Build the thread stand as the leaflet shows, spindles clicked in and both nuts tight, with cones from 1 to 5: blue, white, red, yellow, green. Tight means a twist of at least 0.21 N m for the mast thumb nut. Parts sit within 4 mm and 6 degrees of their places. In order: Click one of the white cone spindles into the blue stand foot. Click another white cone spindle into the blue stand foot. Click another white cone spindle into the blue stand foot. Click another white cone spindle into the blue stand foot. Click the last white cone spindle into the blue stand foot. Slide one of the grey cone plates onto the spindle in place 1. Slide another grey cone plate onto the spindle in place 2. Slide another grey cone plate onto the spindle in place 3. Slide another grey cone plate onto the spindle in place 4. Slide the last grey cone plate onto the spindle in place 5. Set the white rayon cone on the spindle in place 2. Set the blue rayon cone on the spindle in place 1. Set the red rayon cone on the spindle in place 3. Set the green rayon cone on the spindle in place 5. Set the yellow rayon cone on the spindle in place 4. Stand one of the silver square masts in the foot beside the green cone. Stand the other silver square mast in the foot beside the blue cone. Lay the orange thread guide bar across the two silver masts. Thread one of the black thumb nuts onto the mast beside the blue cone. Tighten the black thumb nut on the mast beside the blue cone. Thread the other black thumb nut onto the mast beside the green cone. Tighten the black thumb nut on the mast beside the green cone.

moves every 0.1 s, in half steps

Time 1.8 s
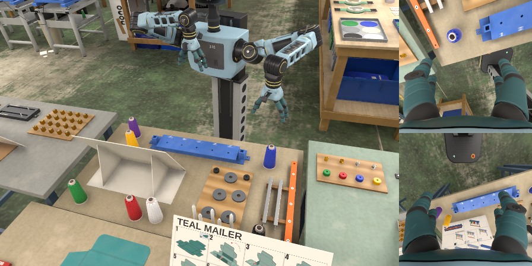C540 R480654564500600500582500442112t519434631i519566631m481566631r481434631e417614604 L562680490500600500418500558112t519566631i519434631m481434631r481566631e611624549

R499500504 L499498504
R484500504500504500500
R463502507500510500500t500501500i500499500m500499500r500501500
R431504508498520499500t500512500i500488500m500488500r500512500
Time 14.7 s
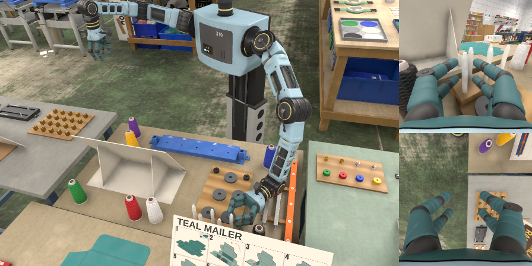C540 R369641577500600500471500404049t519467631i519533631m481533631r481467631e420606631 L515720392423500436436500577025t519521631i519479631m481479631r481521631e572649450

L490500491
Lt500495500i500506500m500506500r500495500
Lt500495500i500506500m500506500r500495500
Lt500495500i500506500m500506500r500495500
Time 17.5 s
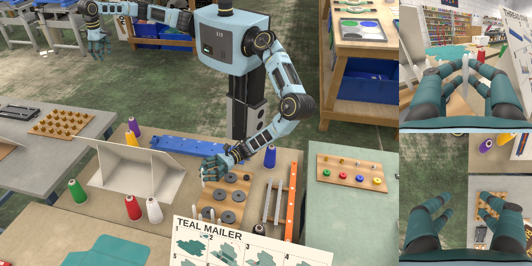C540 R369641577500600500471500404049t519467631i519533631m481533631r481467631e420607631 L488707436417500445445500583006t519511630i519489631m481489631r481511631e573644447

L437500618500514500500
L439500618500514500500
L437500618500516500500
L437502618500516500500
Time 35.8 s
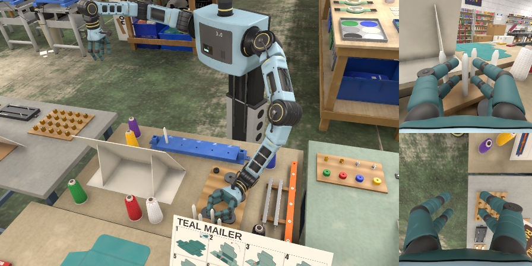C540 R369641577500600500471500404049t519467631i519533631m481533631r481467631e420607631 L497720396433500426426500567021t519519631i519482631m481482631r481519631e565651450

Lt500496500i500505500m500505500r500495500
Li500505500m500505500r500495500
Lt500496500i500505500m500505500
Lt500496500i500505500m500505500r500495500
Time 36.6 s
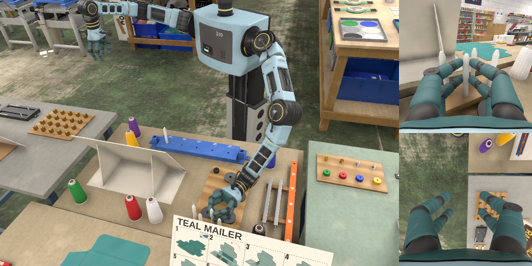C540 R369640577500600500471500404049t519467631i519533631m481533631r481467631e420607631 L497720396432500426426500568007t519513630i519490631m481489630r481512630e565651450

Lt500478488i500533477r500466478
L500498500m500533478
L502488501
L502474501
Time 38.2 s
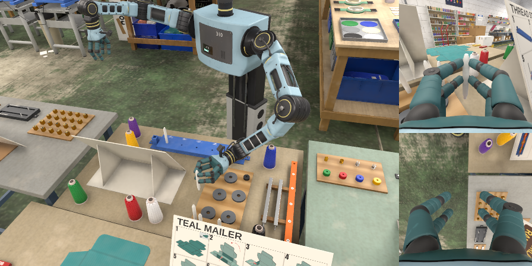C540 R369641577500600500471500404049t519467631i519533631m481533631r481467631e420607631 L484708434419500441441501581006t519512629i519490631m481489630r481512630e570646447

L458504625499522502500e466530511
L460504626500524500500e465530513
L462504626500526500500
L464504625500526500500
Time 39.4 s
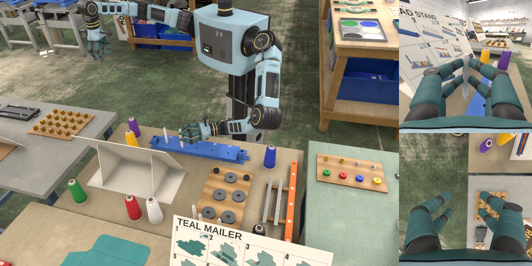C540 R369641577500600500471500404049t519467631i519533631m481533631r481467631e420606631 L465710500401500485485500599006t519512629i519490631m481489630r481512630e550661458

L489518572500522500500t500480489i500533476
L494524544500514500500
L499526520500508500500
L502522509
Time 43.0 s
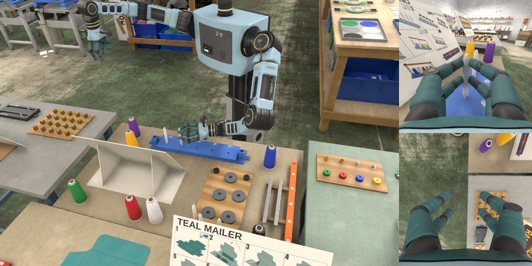C540 R369641577500600500471500404049t519467631i519533631m481533631r481467631e420607631 L463718510400502496496498600006t519512629i519490630m481490630r481512630e546665463

L504504501
L504508501
L502500501
L502496499
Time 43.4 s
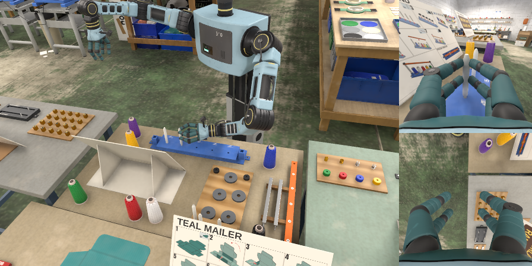C540 R369641578500600500471500404049t519467631i519533631m481533631r481467631e420607631 L463718510400502496496498600006t518512630i519490630m481490630r481512630e546666463

hold
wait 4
L504500499
hold
L504502499
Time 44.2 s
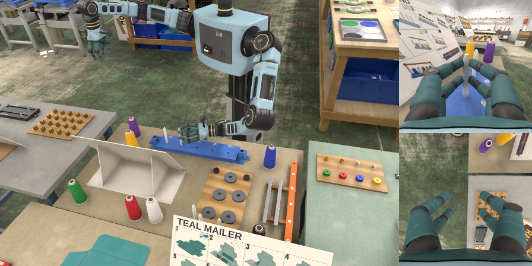C540 R369641577500600500471500404049t519467631i519533631m481533631r481467631e420607631 L463718510400502496496498600006t518512630i519490630m481490630r481512630e546665463

hold
hold
L506500500
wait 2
L504500501
hold
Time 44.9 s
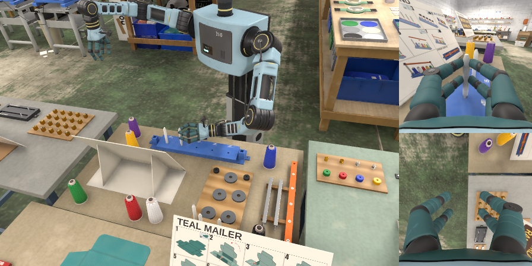C540 R369641577500600500471500404049t519467631i519533631m481533631r481467631e420607631 L463718510400502496496498600006t518512630i519490630m481490630r481512630e546665463

L502500501
hold
L502498499
hold
L503500497
L504506499
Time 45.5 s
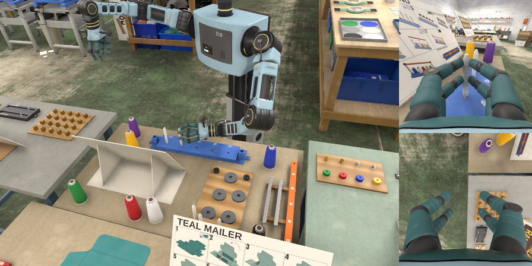C540 R369641577500600500471500404049t519467631i519533631m481533631r481467631e420607631 L463718510400502496496498600006t518512630i519490630m481490630r481512630e546665463

L504510499
L504512499
L504512499t500480490m500532479
L504512501
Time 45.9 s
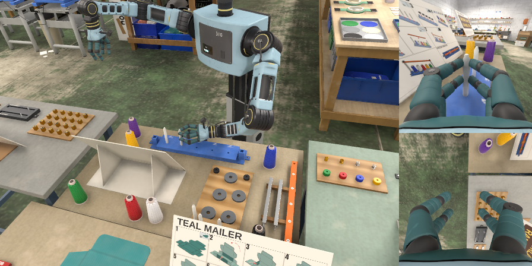C540 R369641578500600500471500404049t519467631i519533631m481533631r481467631e420607631 L463720510400502496496498600006t518512630i519490630m481490630r481512630e546666464

L504510501
L504506499
hold
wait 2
L504508499
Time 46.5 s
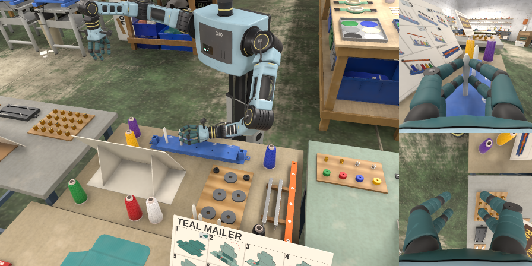C540 R369641578500600500471500404049t519467631i519533631m481533631r481467631e420607631 L463721510400502496496498600006t519512630i519490630m481490630r481512630e546667465

L504512499
L504516499
L504520499
L505522497t500479489i500532478m500533478
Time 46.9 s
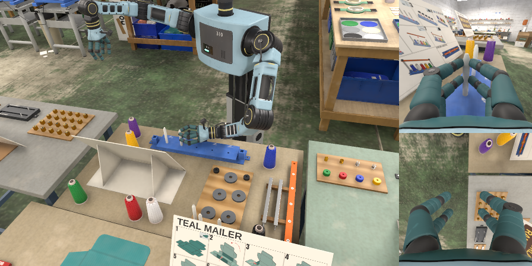C540 R369640578500600500471500404049t519467631i519533631m481533631r481467631e420607631 L463721510400501496496498600006t519512630i519490630m481490630r481512630e545667465

L501500498500500500500
L502500499501500498500
hold
hold
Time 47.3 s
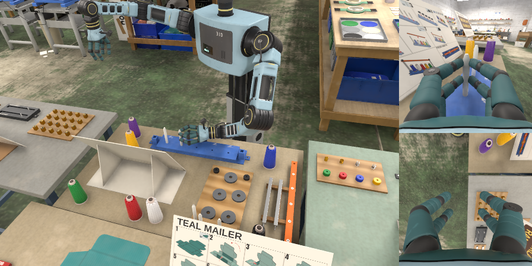C540 R369641577500600500471500404049t519467631i519533631m481533631r481467631e420607631 L463721510400501496496498600006t519512630i519490630m481490630r481512630e546667465

hold
hold
L502500501500500500500
hold
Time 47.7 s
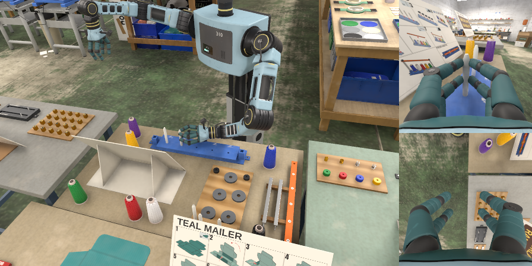C540 R369641577500600500471500404049t519467631i519533631m481533631r481467631e420607631 L463721510400501496496498600006t519512630i519490630m481490630r481512630e546667465

hold
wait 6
L504500499t500488495i500520490m500520490r500480490
L505502497501500498500t500499499i500502499m500502499r500498499
Lt500502500i500498500m500498500r500502500
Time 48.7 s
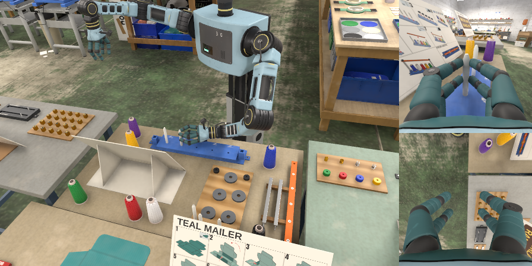C540 R369641578500600500471500404049t519467631i519533631m481533631r481467631e420607631 L463721510400501496496498600008t519514630i519489631m481488631r481513631e546667465

L505502497t500504500i500496500m500496500r500504500
L515500500498500499500t500507500i500490500m500491500r500507500
L527494499t500509501i500490500m500491500r500508500
L541488494498498501500t500505501r500506500
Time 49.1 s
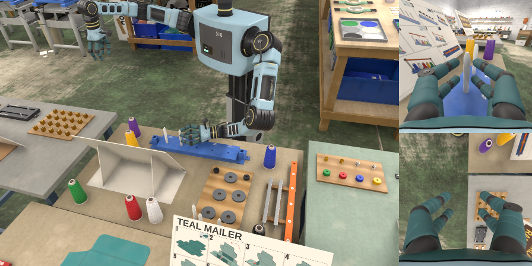C540 R369641577500600500471500404049t519467631i519533631m481533631r481467631e420607631 L465721510400502496496499600025t519522630i519480631m481481631r481520631e547667464

L548480482497496503500t500501501i500497500m500497500r500502500
L543474456497490503500
L534470428498486501500
L520470402499480502500
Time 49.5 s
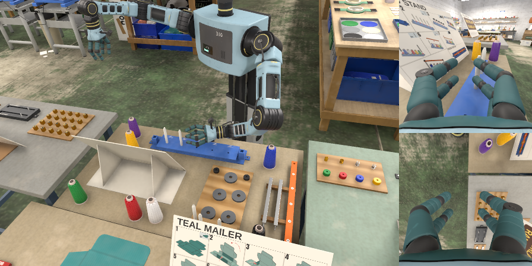C540 R369640578500600500471500404049t519467631i519533631m481533631r481467631e420607631 L472717501400501491491500600027t519521631i519479631m481479631r481521631e553664460

L512472387499476502500e531462461
L510476378499474502500e528462466
L511480376499472502500e526466472
L513486375499470502500e527470478
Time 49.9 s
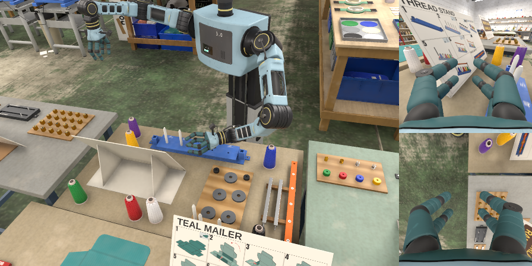C540 R369641577500600500471500404049t519467631i519533631m481533631r481467631e420607631 L474713480403501476476500597026t519521631i519479631m481479631r481521631e559657453

L515490374499468502500e526476482
L519496375499468502500e522480487
L521500375499466502500e519484491
L523506378499466502500e514488493
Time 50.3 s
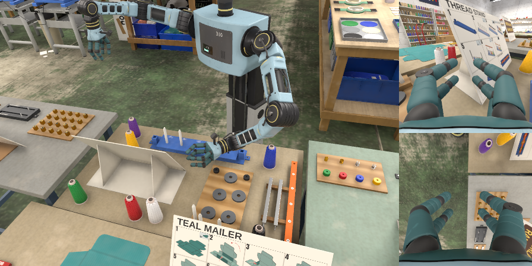C540 R369640577500600500471500404049t519467631i519533631m481533631r481467631e420607631 L477712458409500458458500591026t519521631i519479631m481479631r481521631e563653451

L527510377500466500500e512492495
L531512378500466500500e509494496
L535514379500466500500e507496498
L540516382500468500500e504498499
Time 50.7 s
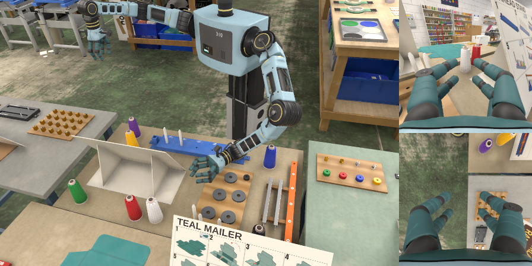C540 R369641577500600500471500404049t519467631i519533631m481533631r481467631e420607631 L482714436419500441441500581026t519521631i519479631m481479631r481521631e565651450

L541518385500468500500
L542518389500472500500
L538516398500474500500
L524516417500482500500
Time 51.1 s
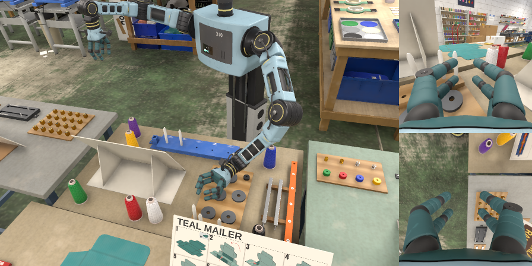C540 R369640577500600500471500404049t519467631i519533631m481533631r481467631e420607631 L489717417429499429429500571026t519521631i519479631m481479631r481521631e566651450

L509516436502486501500
L495514457
L488510474
L491506487
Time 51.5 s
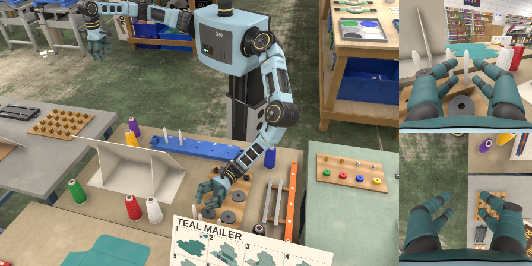C540 R369641577500600500471500404049t519467631i519533631m481533631r481467631e420607631 L488720409433499426426500567026t519521631i519479631m481479631r481521631e563653451

hold
hold
hold
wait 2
L494500492
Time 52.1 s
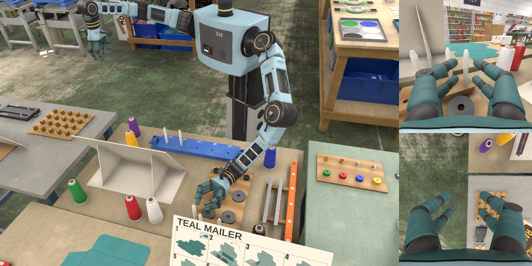C540 R369640577500600500471500404049t519467631i519533631m481533631r481467631e420607631 L487720409433500426426500567026t519521631i519479631m481479631r481521631e562653451

L484500483498502499500
L472500472
L470500467
L473500470
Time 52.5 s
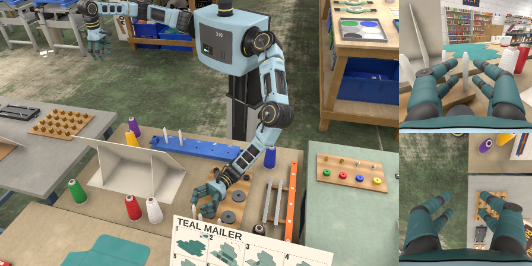C540 R369641577500600500471500404049t519467631i519533631m481533631r481467631e420607631 L483720404432499427427500568026t519521631i519479631m481479631r481521631e559654451

L481500478t500495500i500505500m500504500r500496500
L491500489
L497500495t500495500m500504500r500496500
Lt500495500i500505500m500504500r500496500
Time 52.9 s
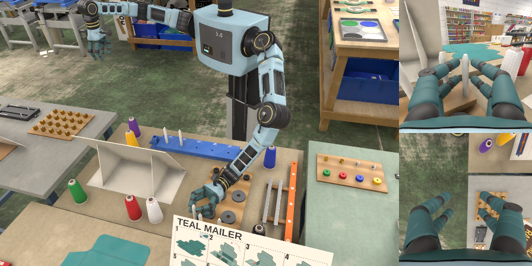C540 R369641577500600500471500404049t519467631i519533631m481533631r481467631e420607631 L481720402432499427427500568017t519516631i519483631m481483631r481517631e557655452

Lt500495500i500505500m500504500r500496500
Lt500495500m500504500r500496500
Lt500495500i500505500m500504500r500496500
Lt499500500i500499500m500504501r500496501
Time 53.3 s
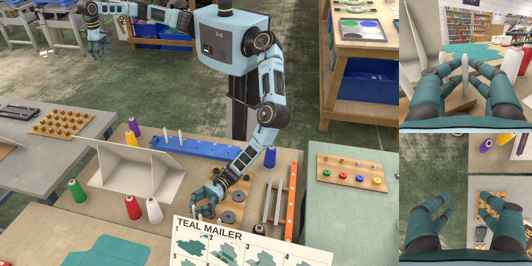C540 R369641577500600500471500404049t519467631i519533631m481533631r481467631e420607631 L481720402432499427427500568010t519512632i519486632m481486631r481513631e556655452

Lm500499500r500496500
Lt500493497i500509496m500507497r500493497
Lt500483492i500524489m500521489r500480489
Lt500476487i500535479m500533480r500469480
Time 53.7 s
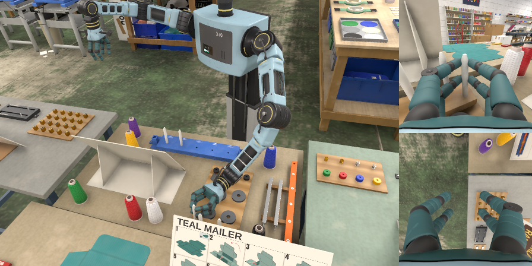C540 R369641577500600500471500404049t519467631i519533631m481533631r481467631e420607631 L481720402432500427427500568007t519510631i519487631m481487631r481511630e557655452

L502496501t500476486i500537476m500535477r500467477
L502488501i500536477m500534478r500468479
L502476501
L503458503
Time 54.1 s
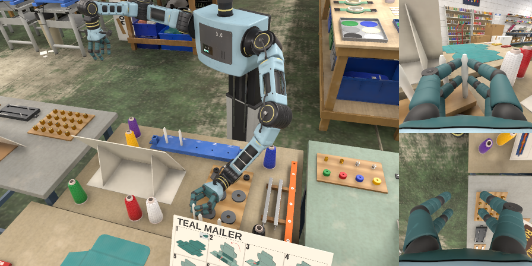C540 R369641577500600500471500404049t519467631i519533631m481533631r481467631e420607631 L481718402432500427427500568006t519510630i519487631m481488630r481510630e557654451

L504446507
L504442522502502501500e532458475
L504448540
L500462568500506500500
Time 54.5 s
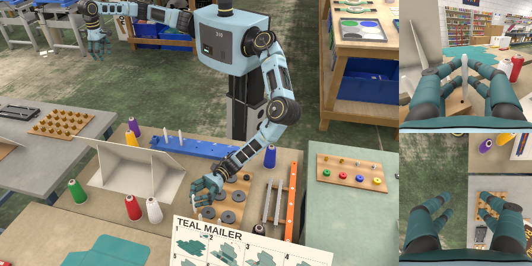C540 R369640577500600500471500404049t519467631i519533631m481533631r481467631e420607631 L481709406432501427427500568006t519510630i519487631m481488630r481510630e563647447

L495478594498510499500
L492490614498514501500
L491498624499518502500
L492502628499520502500
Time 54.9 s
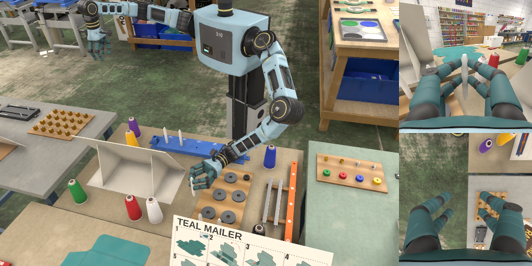C540 R369641577500600500471500404049t519467631i519533631m481533631r481467631e420607631 L479707426426501433433500574006t519510630i519487631m481488630r481510630e566647447

L496504629499524502500
L499504628499526502500
L500504629500528500500e492516508
L500504629500530500500
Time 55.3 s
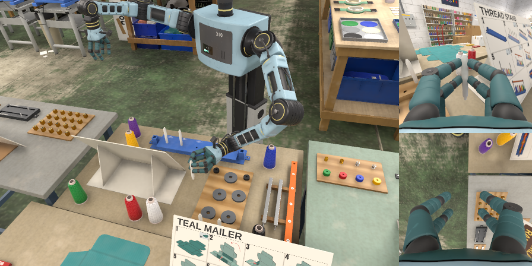C540 R369641577500600500471500404049t519467631i519533631m481533631r481467631e420607631 L478707448417501444444500583006t519510630i519487631m481488630r481510630e566650449

L502504629500532500500
L505506628499534502500
L507506628499534502500
L509506629499536502500
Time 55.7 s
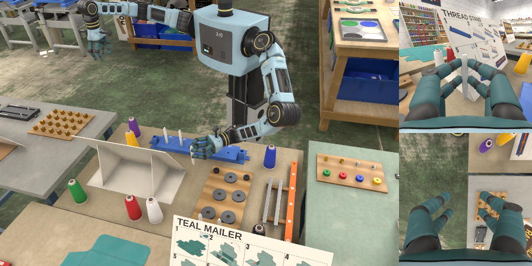C540 R369641577500600500471500404049t519467631i519533631m481533631r481467631e420607631 L479708470408500460460500592006t519510630i519487631m481488630r481510630e565653451

L509504627500538500500e482518512
L511504627500540500500e482516512
L512504625500540500500t500477487i500536476e496520515
L512508615500538500500e499522518
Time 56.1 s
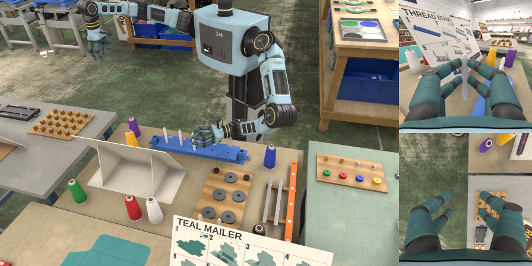C540 R369641577500600500471500404049t519467631i519533631m481533631r481467631e420607631 L480709492402500481481500598006t519510630i519487631m481488630r481510630e563656453

L513512597500532500500
L512520570500524500500
L509526544500516500500
L505526520
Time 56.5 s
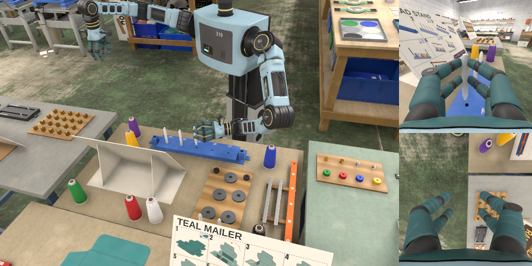C540 R369641577500600500471500404049t519467631i519533631m481533631r481467631e420607631 L481712504400500494494500600006t519510630i519487631m481488630r481510630e562660456

L502522507
L502514501
hold
hold
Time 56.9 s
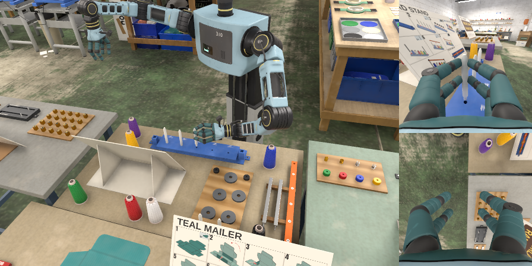C540 R369641577500600500471500404049t519467631i519533631m481533631r481467631e420607631 L481715504400500495495500600006t519510630i519487631m481488630r481510630e561661457

L504500501
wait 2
L502500501
L502504501
L504506501498500501500
L503508503
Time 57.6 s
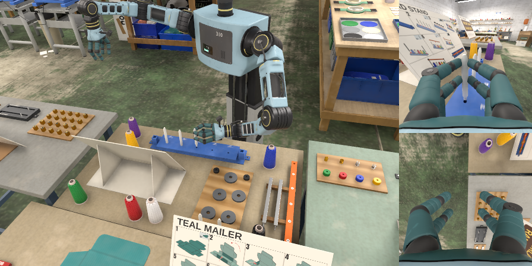C540 R369641577500600500471500404049t519467631i519533631m481533631r481467631e420607631 L481715504400500495495501600006t519510630i519487631m481488630r481510630e561662458

L504510501
L504512501
L504512501
L502512501
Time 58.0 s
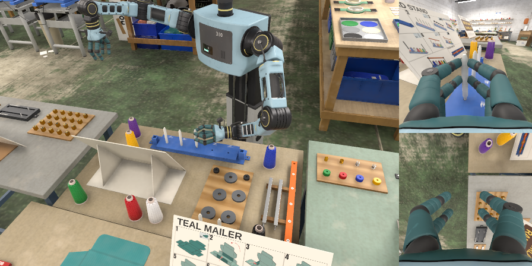C540 R369641577500600500471500404049t519467631i519533631m481533631r481467631e420607631 L482717504400500495495501600006t519510630i519487631m481488630r481510630e560663459

L502510501
L502512501i500537475r500469480
L504512501
L504512501
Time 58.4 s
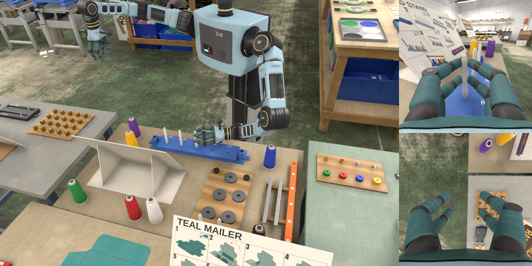C540 R369641577500600500471500404049t519467631i519533631m481533631r481467631e420607631 L481720504400500495495501600006t519510630i519487631m481488630r481510630e560664460

L502512501
L502512501
L502508501
L502500501
